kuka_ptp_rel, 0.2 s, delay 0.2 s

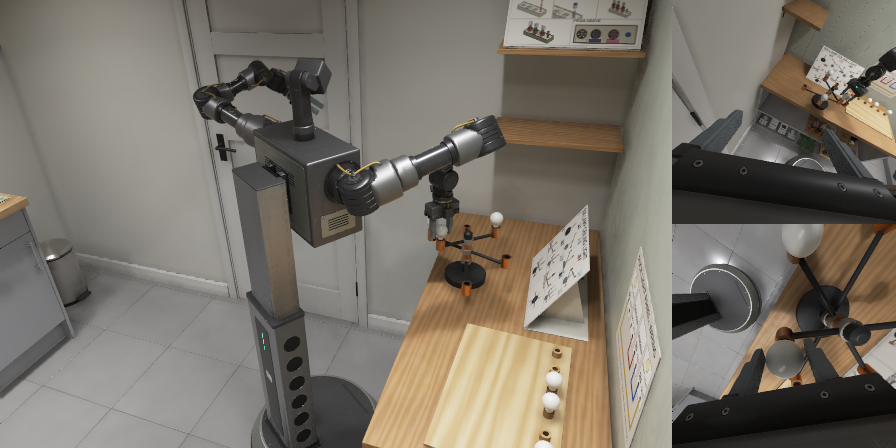R joints 109 18 -127 114 -55 4 -80, 464 -161 223, 0 0 -100, 99 -14 0, 54. L joints 66 110 -47 113 -49 43 -92, 389 509 519, 59 -59 -56, -64 -76 13, 110. Torso joints 874. Base. Camera -640 -1332 1186, 44 75 -50, 85 -53 -5

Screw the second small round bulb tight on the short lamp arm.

R: GRIP(35.3)
